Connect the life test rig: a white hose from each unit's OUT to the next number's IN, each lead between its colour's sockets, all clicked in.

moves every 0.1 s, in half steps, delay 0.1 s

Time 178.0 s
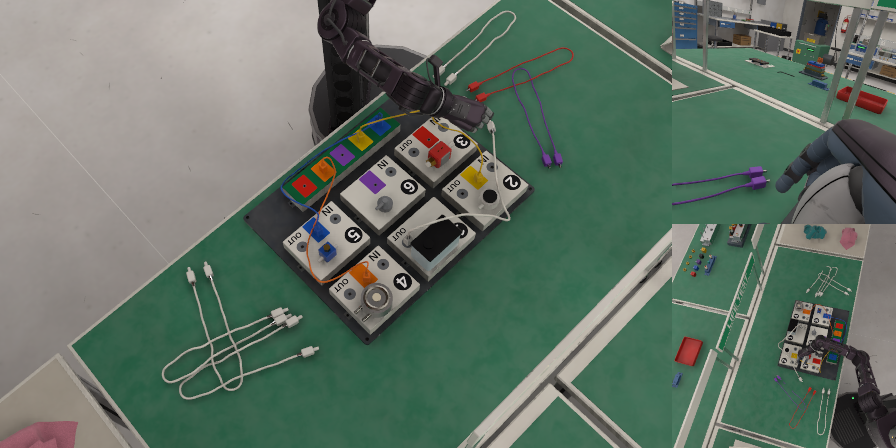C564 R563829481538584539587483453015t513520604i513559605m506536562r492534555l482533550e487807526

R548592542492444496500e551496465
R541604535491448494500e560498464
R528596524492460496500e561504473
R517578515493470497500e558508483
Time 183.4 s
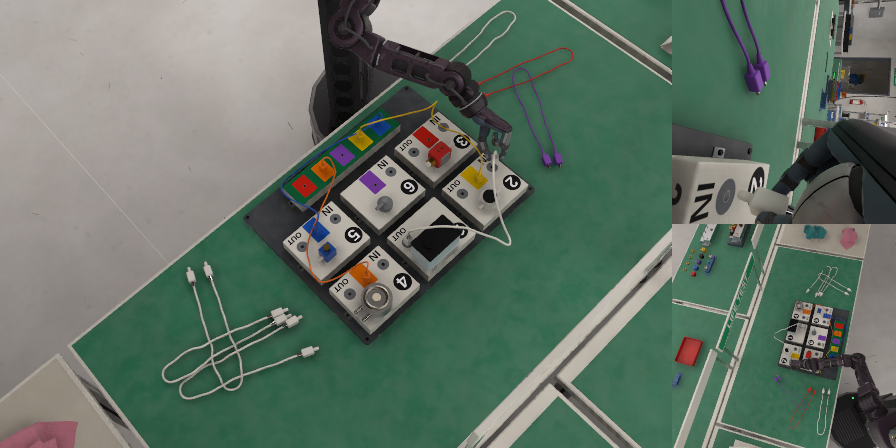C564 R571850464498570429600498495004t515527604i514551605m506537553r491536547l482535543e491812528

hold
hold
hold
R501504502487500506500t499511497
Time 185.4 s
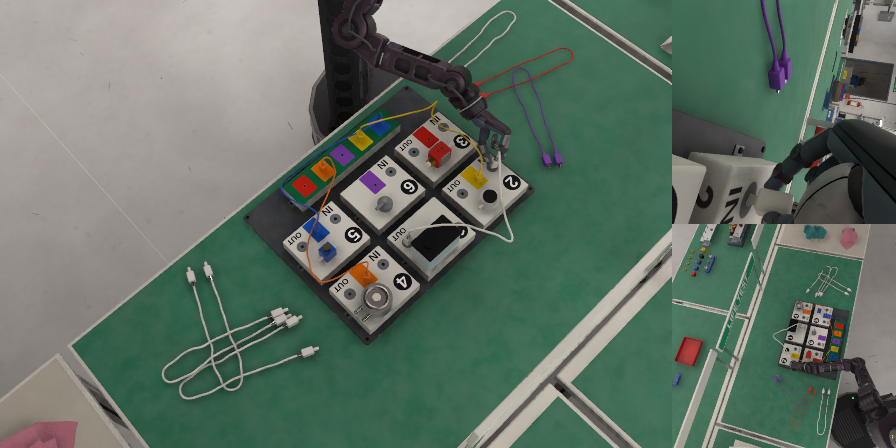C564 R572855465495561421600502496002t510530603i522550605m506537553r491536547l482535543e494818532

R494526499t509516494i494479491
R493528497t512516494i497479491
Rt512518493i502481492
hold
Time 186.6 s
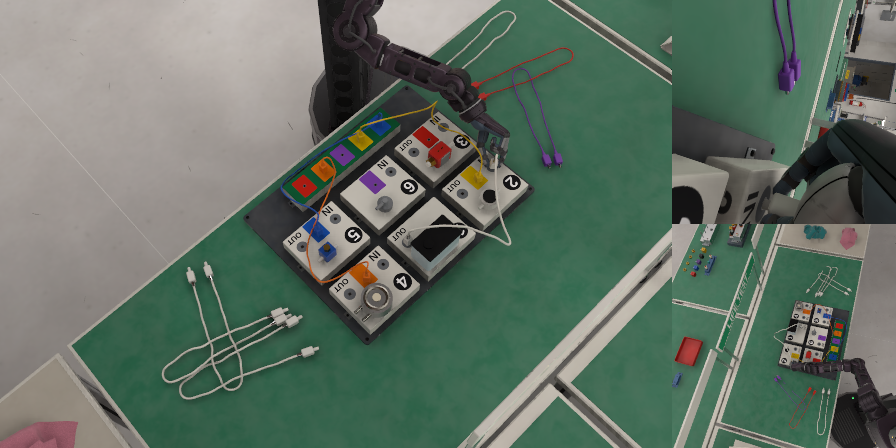C564 R571858465495562421600503495006t511527604i513554606m506537553r491536547l482535543e494819533

R506448498
R504460499t500499500m500499503r500499502l500499502
R503484501r500499503l500499503
Rt501499501m500500505
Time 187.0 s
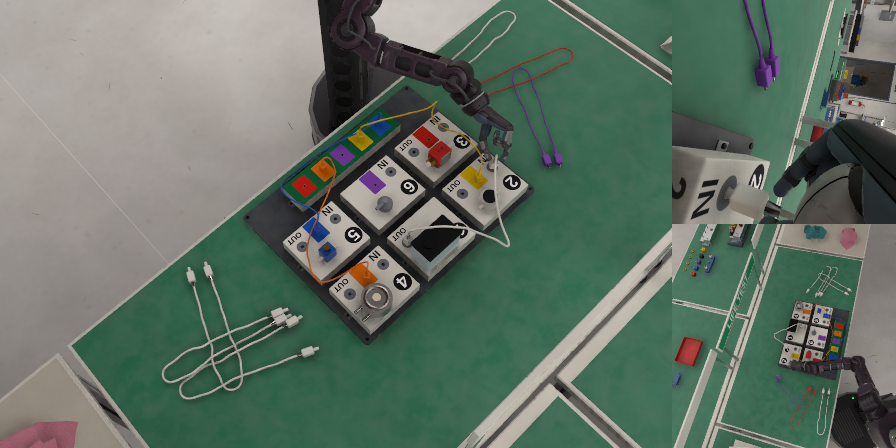C564 R572851464495562421600503495008t511525603i513555605m506536555r491535548l482534544e493816531

Rt501498501m500500504r500499505l501498503
Rl501498503
Rr500500503
Rm499500502r500500502
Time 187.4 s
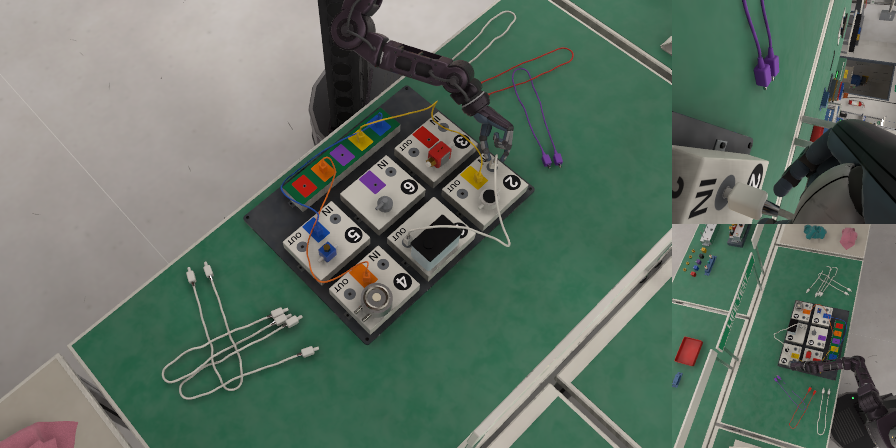C564 R572850464495562421600503495010t512523604i513555605m506536559r492534553l482532548e493816531

R501502502r500500502l500500501
Rl500500501
R501500502m500500502l500500501
Rr500500501l500500501
hold
R500498500t500505500i500495500
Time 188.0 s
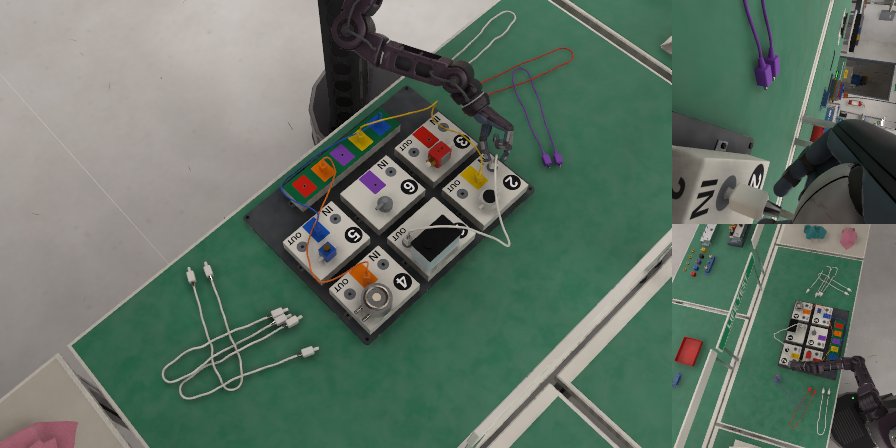C564 R572851464495562421600503495010t512523604i513555605m505536562r492534555l482532549e493816531

R499498498
R501498497i500495500
Rt500504500i500496500
Rt501505498i501493498
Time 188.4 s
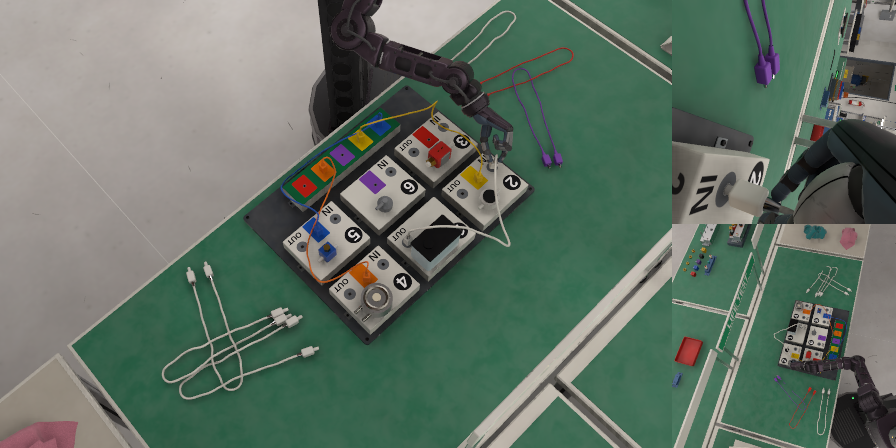C564 R572850464495562421600503495003t512528604i513551606m505536562r492534555l482532550e493816530

Rt502521492i504479491m500500498r500500498l501501499
R498500504t501505498i501493498m500501500r500500499l500501500
R496502508t502517494i503483493m500500499r500500498l500501499
R497504509t504529484i506471482m500500497r500500498l500500498
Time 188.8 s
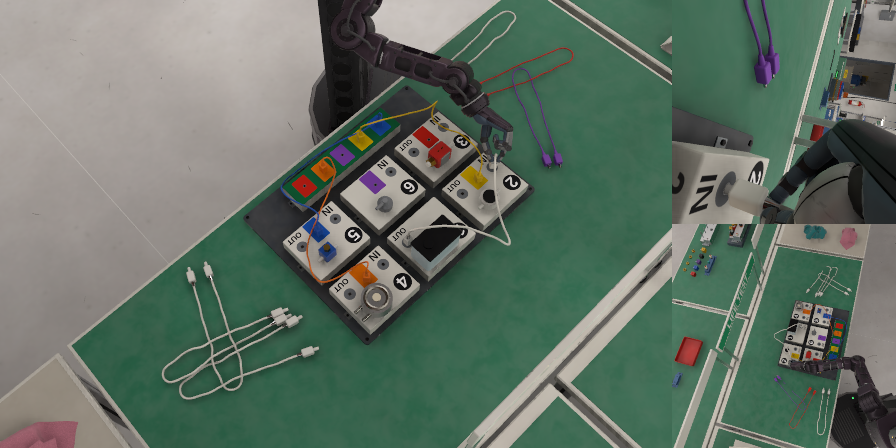C564 R571850464495561421600503495000t513531604i514547605m505537561r492534554l482533549e493816531

R499508506t505534480i507466477m500500497l501500498
R499514503t504531483i506469480r500500498l501501498
R498516501t504527486i506471483m500500497r500500498l501501498
R498518501t504524488i505474486r500500498
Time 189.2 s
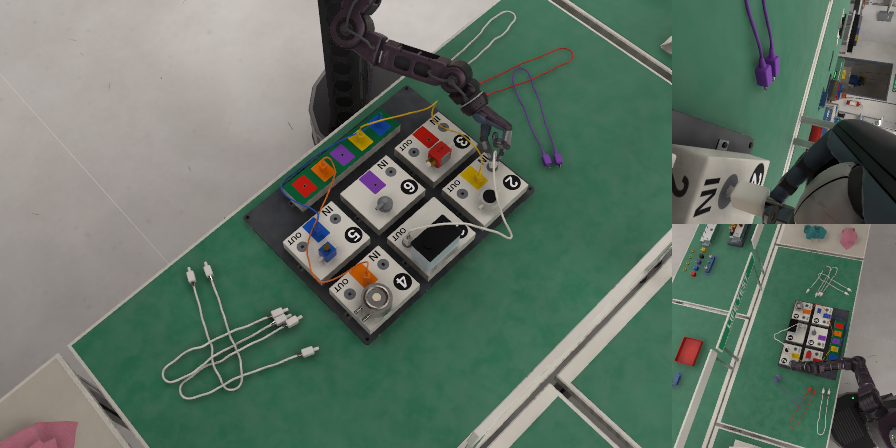C564 R571851465495561421600502496000t511533603i514547605m505537558r492534552l482534546e493816531

R498520501t504519492i504478490r500500498l500500498
R497520499t503515494i503482492m500500498r500500498l500500498
Rt504511496i503485494m500500498r500500498
Rt503508498i502488496m500500498r500501498l500500498
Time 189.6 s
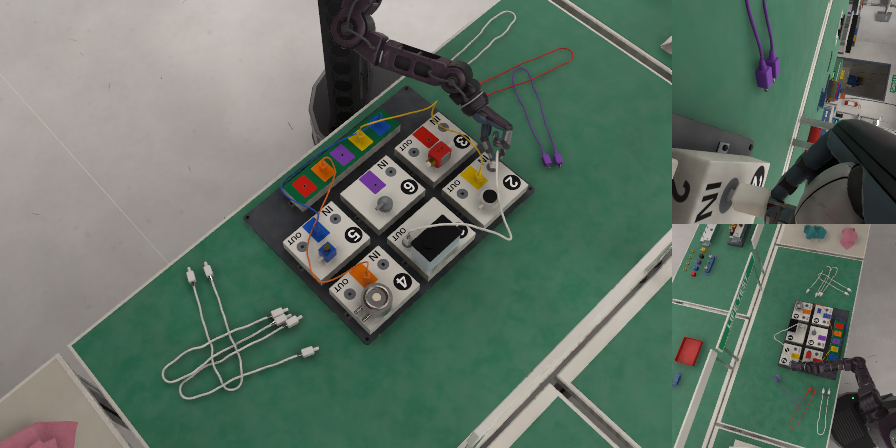C564 R572851465496561421600501496000t511533603i515548606m505537555r492534549l482534544e493817532

Rt503506499i500490497m500501498l500501499
hold
Rt503506499r500501499
Rt503504499i501492497
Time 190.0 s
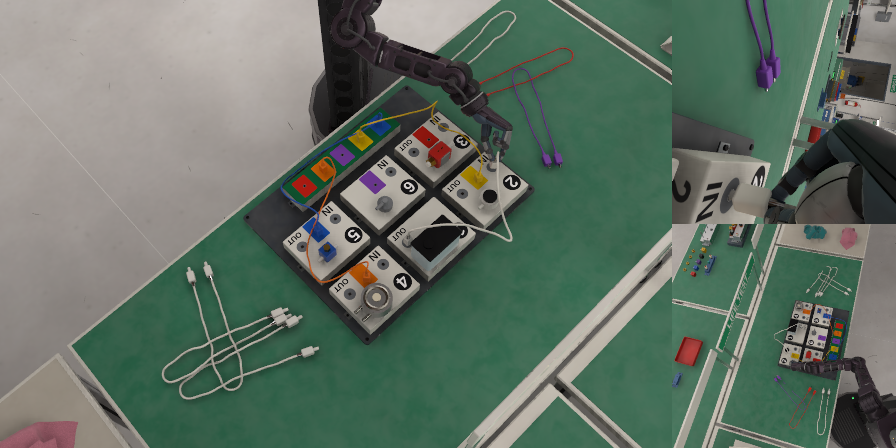C564 R572851465496561421600501496000t510533604i513549606m505538553r492535548l482535543e493817532

Rt503503499m500500501r500501501l500500501
Rt503502499i501494498m500499502r500500502l500499502
Rt503501500m500499503r500499503
R493516500t503504499i501492498m500499503l501499502
R491514501t503509497i502487496m500500501
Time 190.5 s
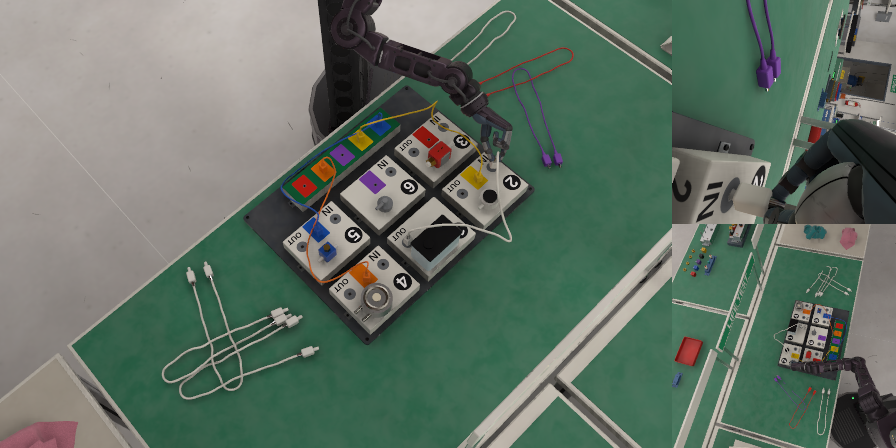C564 R572852465496561421600502496000t510532604i513549606m505537555r492535550l482534545e493817532

R490514499t503510497i502485495m500501499r499501498l500501499
R490514499t503508498i503486496m500500498r500500498l500500498
Rt502505499i502489497m500500498l500500498
Rt501503499i501491497r500501499l500500499
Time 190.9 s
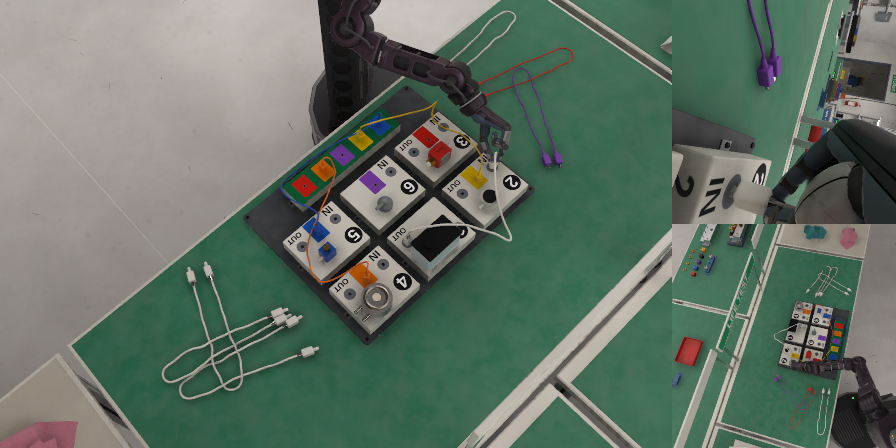C564 R571851465496561421600502496000t511533604i513549606m505537555r492535549l482534544e492816532

R496520501t501502499i501493498r500501500
R496524501i501494498m500500502r500500501l500500501
R496526501t502501500i501495499m500500503r500499502l501500502
R494528499m500500503r500499503l501499503
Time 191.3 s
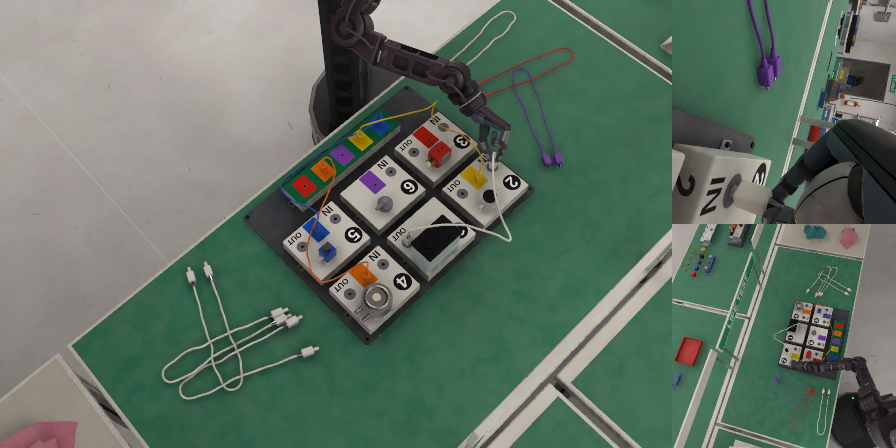C564 R571851465496560420600501496000t511531604i513549606m505537554r492535549l482534544e492817532

Ri501495499m500500503
Rt501500500i501495499r500500502l500499502
Rm500500502r500500502
Rm500500502l500500501
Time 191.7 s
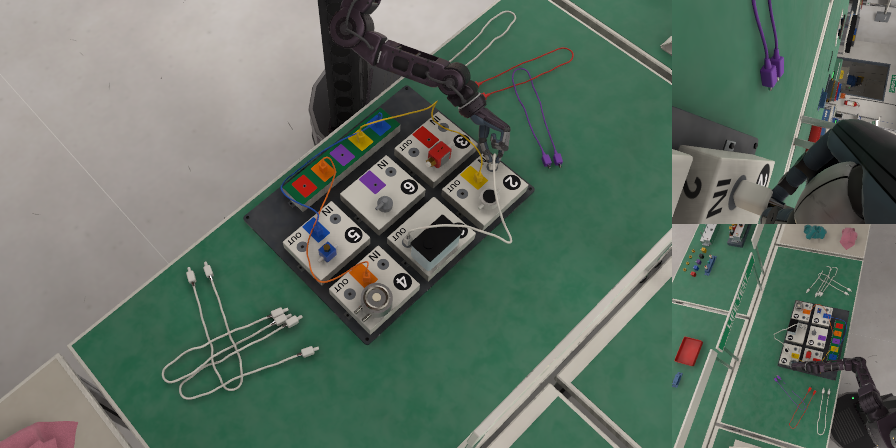C564 R571852465496561420600501496000t512531604i513550606m505537558r492534552l482533547e492817532

Rl500500501
Ri501496499l500500501
R497514499t501499500i501497499m500500501r500500501
R502506499t501495500i500502499m500500501l500500501
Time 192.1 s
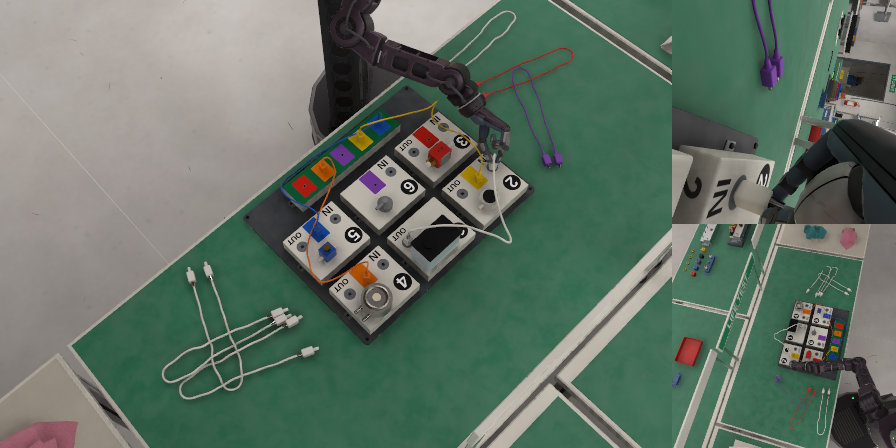C564 R571852465496561421600501496000t512531604i513550606m505537560r492534553l482533548e492817532

R503500498t501491500i500506499m500500502r500500502l500500501
R504496499t500491500i499507499l500500501
R503484512501500502500i500508500
R506470530r500499501
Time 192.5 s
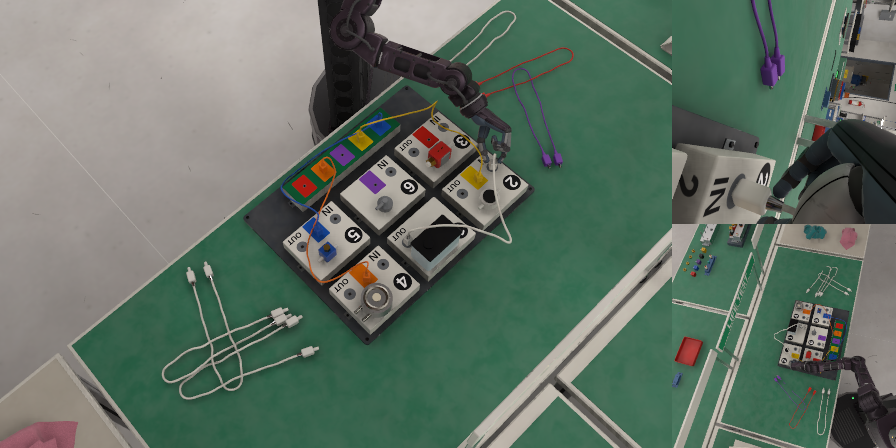C564 R571852464495562421600503495010t513523604i513555605m506537562r492534555l482533549e493816531

R506456549i500501500l501500501
R507440560
R506426549502512499500
R505418525505530497500
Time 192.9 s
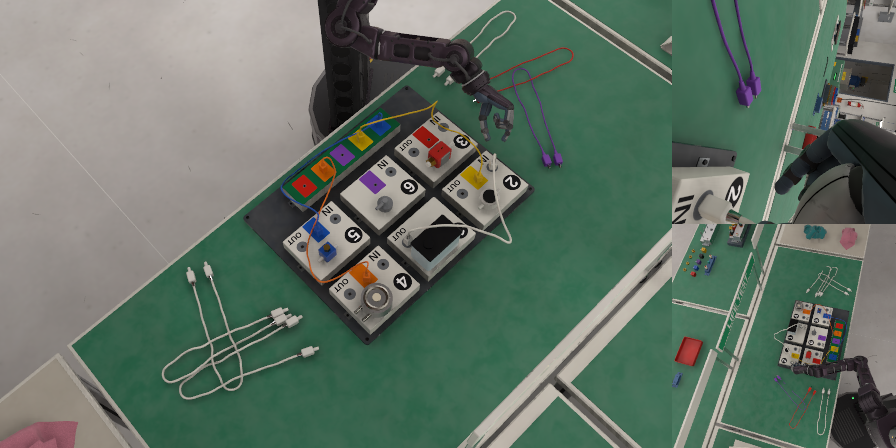C564 R572839475493562422600502492013t512521604i513557605m506537562r492533556l483533550e490816533

R507438507508544494500
R507468500510550493500
R507488500507536496500
R504496502503516498500
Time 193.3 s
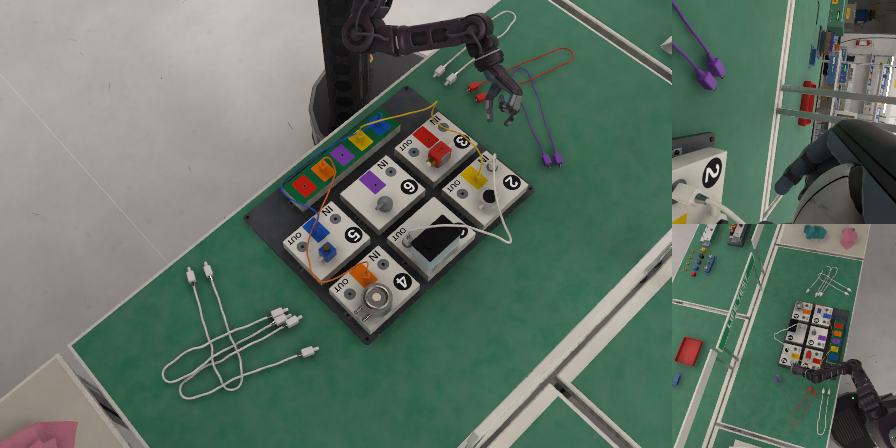C564 R572830476473567431593500463013t512521604i513557605m506537562r492533556l483533550e502821531

hold
hold
hold
B502503498
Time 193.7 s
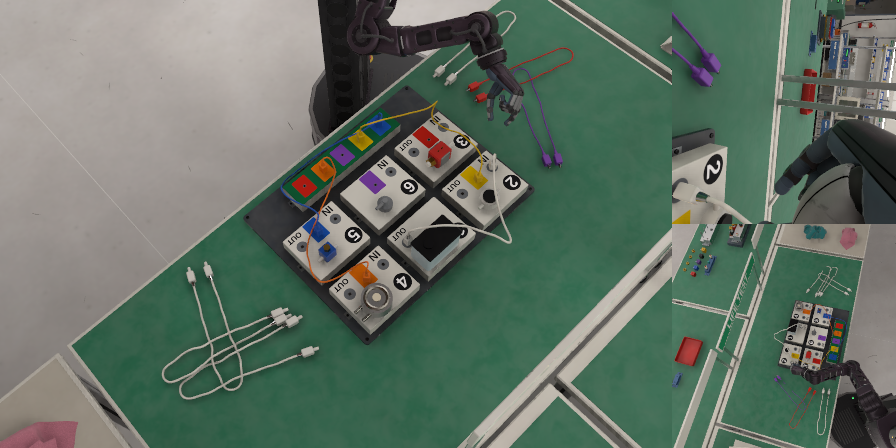C564 R572830476472568432592500462013t512521604i513557605m506537562r492533556l483533550e502821531

R501500502 B506510493
B511520487
B517529482
B522537476
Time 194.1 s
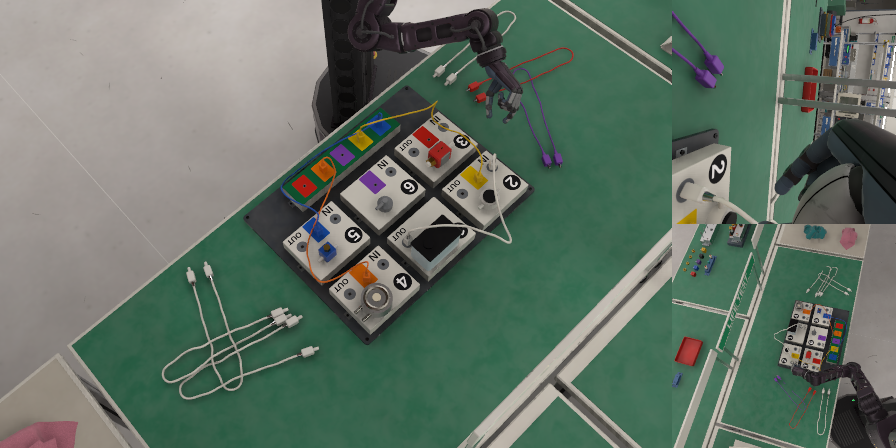C564 R572831480470568433591500459013t512521604i513557605m506537562r492533556l483533550e504821535

B526543472
B529549468
B533554464
B535557462
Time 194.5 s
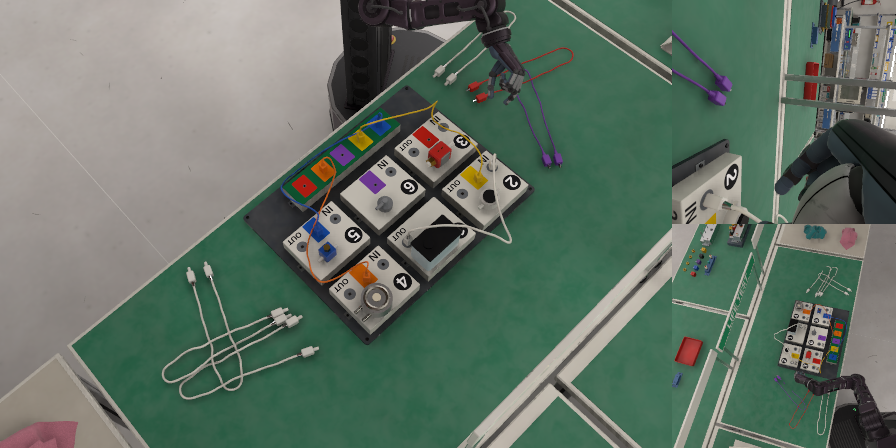C564 R574830495464568436587500450013t512521604i513557605m506537562r492533556l483533550e512821558

B536558461
B535557462
B534555463
B532553465
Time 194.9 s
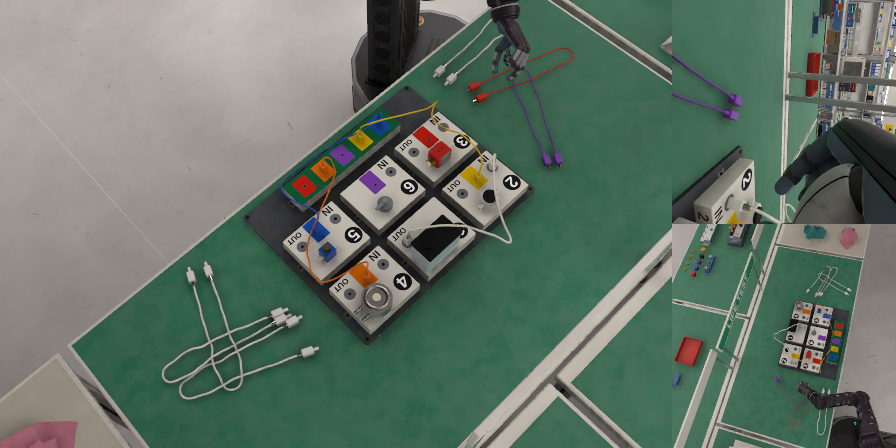C564 R578830511457568441580500441013t512521604i513557605m506537562r492533556l483533550e524821580

B529549468
B525542473
B521536477
B516527482
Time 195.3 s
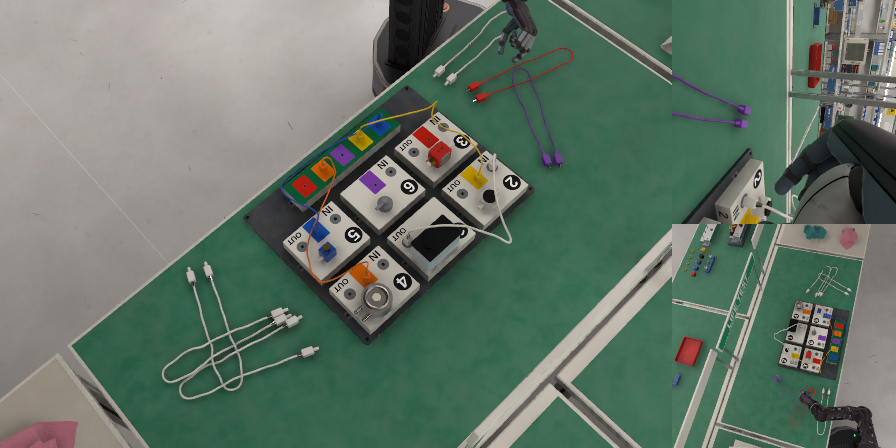C564 R583830523452568445575500434013t512521604i513557605m506537562r492533556l483533550e534821597

B511518487
B506510493
hold
hold
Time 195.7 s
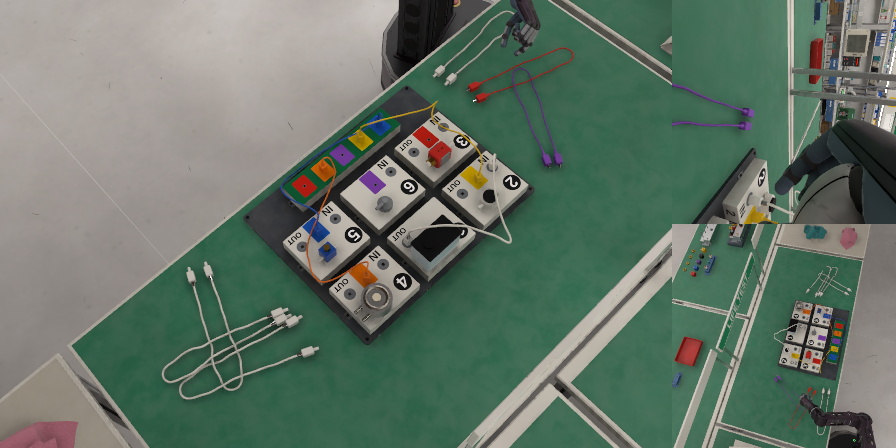C564 R584830525450568446573500432013t512521604i513557605m506537562r492533556l483533550e537821601

hold
hold
hold
hold
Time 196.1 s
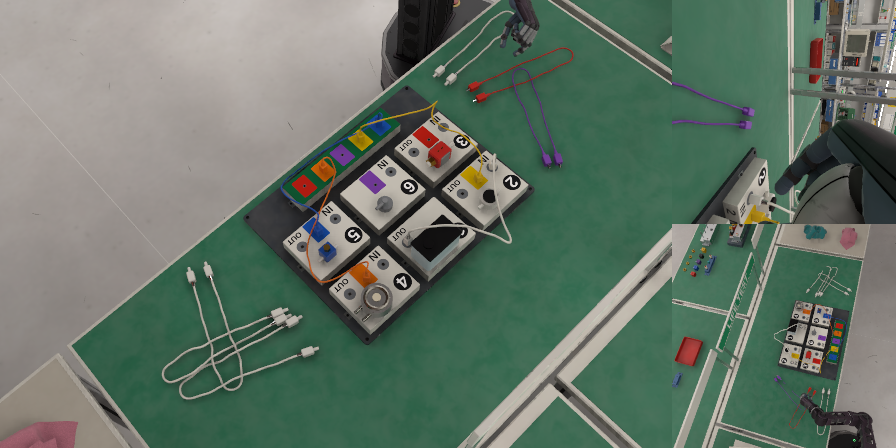C564 R584830525450568446573500432013t512521604i513557605m506537562r492533556l483533550e537821601

hold
R501502502
R501516502
R498534501500502500500
R488550496499510498500
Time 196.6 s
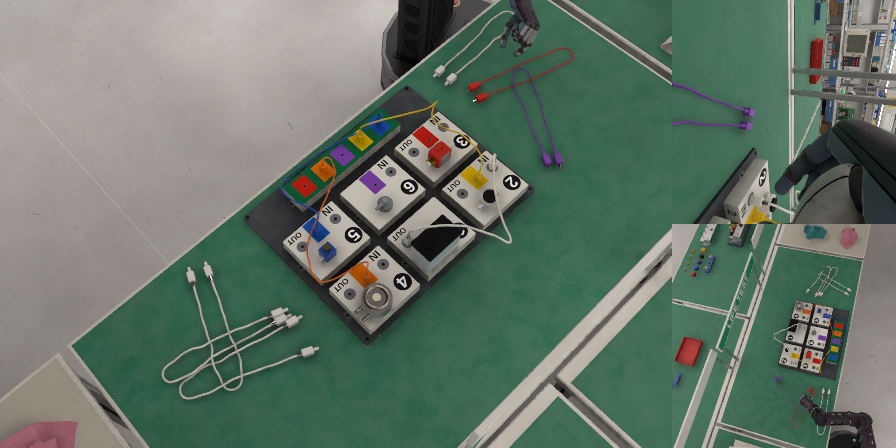C564 R584832525450568446573500432013t512521604i513557605m506537562r492533556l483533550e537822602

R477554494498516497500
R472546495498518497500
R472532497499518498500
R474524501500518500500
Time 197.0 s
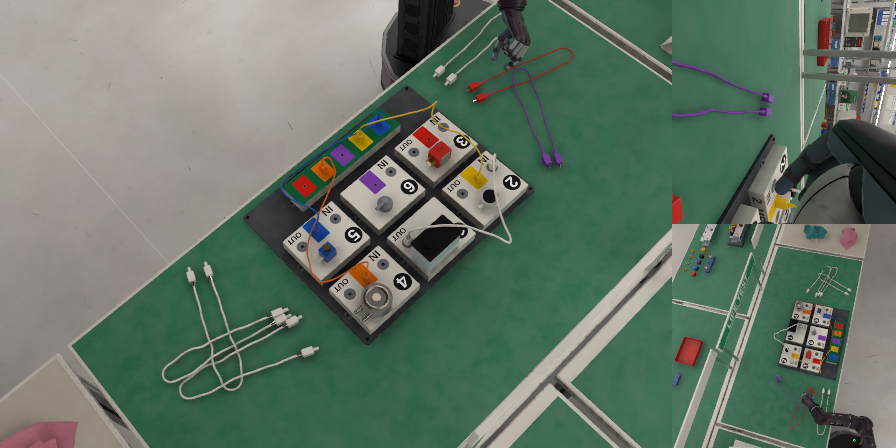C564 R578843524446568451565498424013t512521604i513557605m506537562r492533556l483533550e539827608

R476522507500518500500
R478518510500518500500
R480514513501516502500
R482524517502514503500
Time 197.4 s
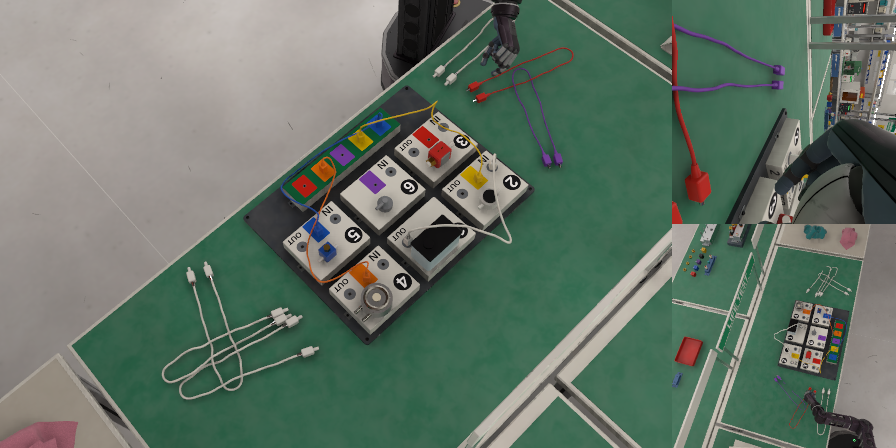C564 R573847525441569458556497417013t512521604i513557605m506537562r492533556l483533550e541829610

R485538517502514503500
R492552513
R498556508501504502500
R501536504
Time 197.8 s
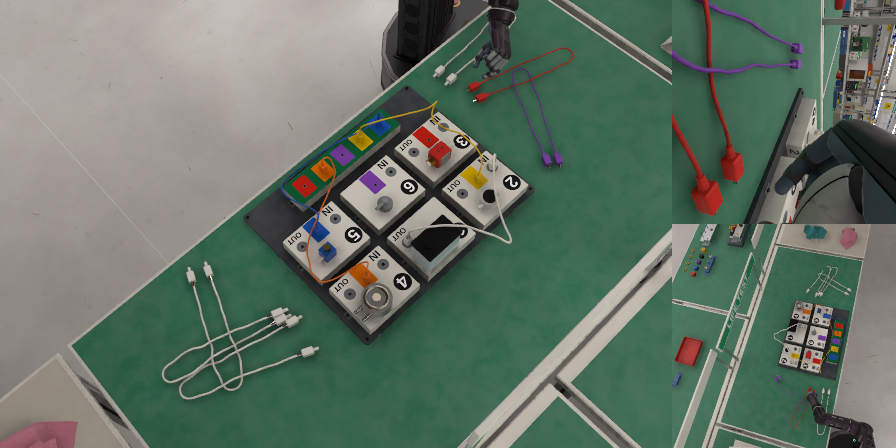C564 R570857529436568465548500412013t512521604i513557605m506537562r492533556l483533550e544832615

R502512503
hold
R501498502
hold
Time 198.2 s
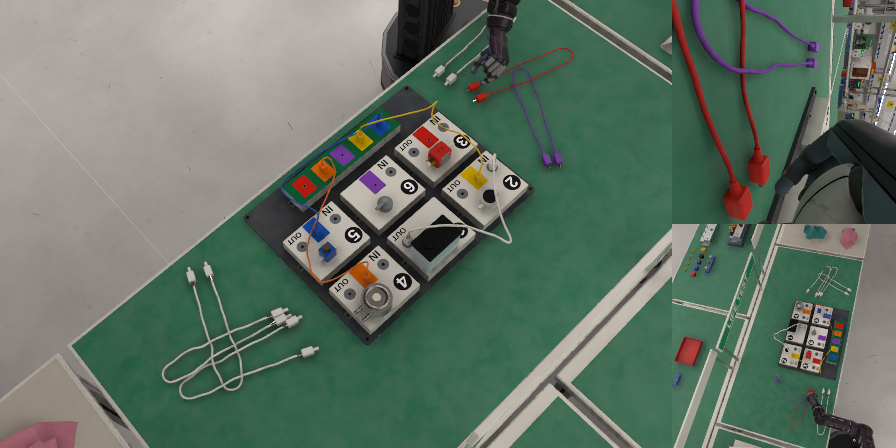C564 R570860529436568465548500412013t512521604i513557605m506537562r492533556l483533550e544832616

hold
hold
R500498500
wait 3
R496516498
R491534494498500501500
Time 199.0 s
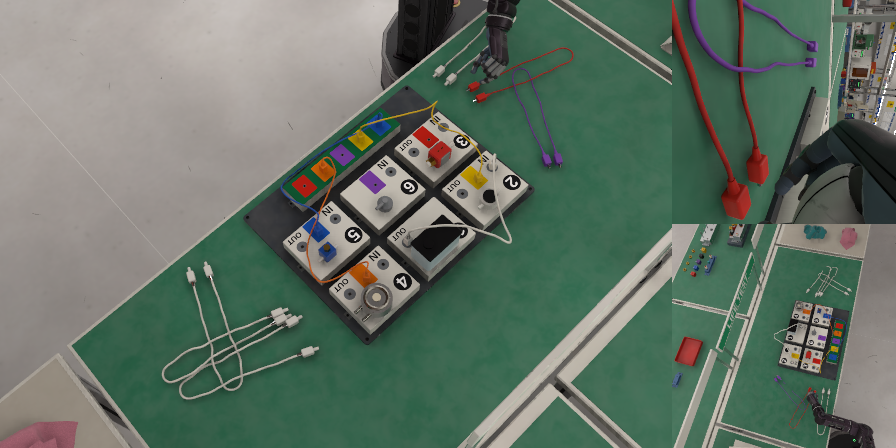C564 R569860529436568465548500412013t512521604i513557605m506537562r492533556l483533550e544832616

R492536496
R497528499
R501518502
R503508501
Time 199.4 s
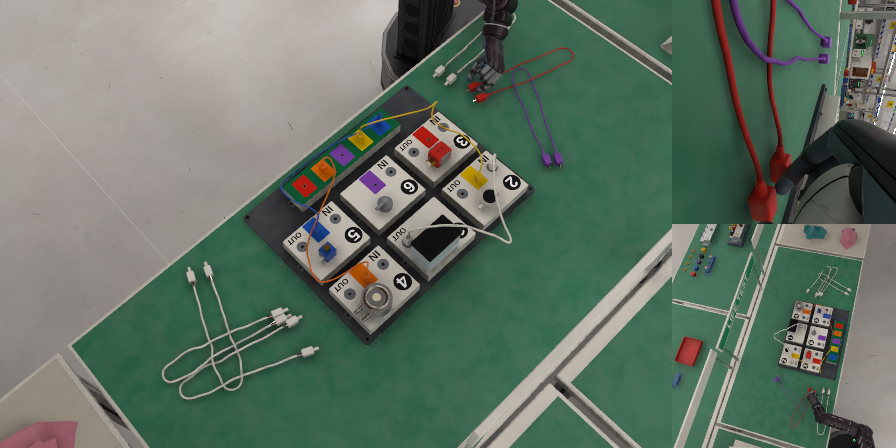C564 R568866528435568465548500412013t512521604i513557605m506537562r492533556l483533550e545833617

R503502501
hold
hold
hold
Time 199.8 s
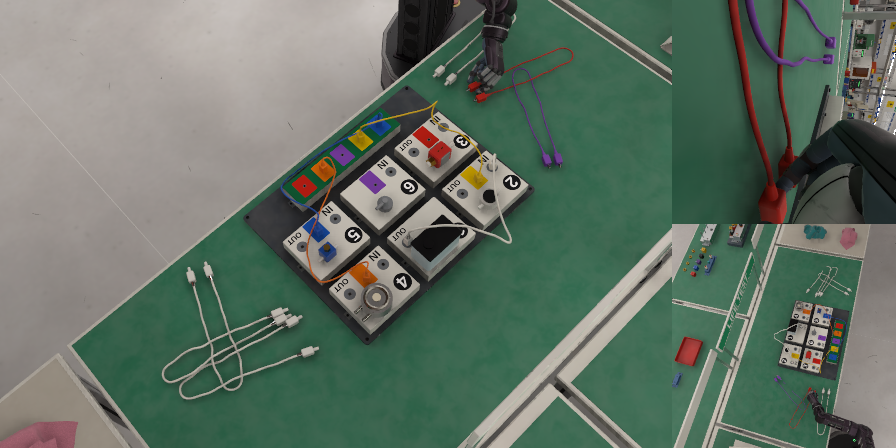C564 R568868528435568465548500412013t512521604i513557605m506537562r492533556l483533550e545833617

Rt500504500i500496500
hold
Rt500504500i500496500
Rt500503500i500495500
Rt500503500
Rt500503500i500495500
